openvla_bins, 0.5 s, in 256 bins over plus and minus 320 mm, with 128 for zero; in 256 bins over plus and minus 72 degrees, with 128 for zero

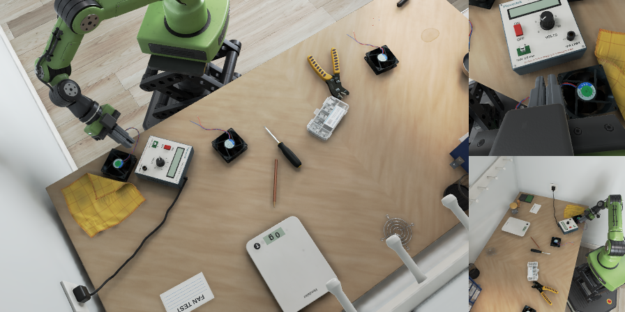R -315 -41 1216, 63 58 52, -41 82 -40, 5. Camera 1148, -3 -40 -92

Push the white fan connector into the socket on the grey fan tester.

143 125 118 144 95 137 17
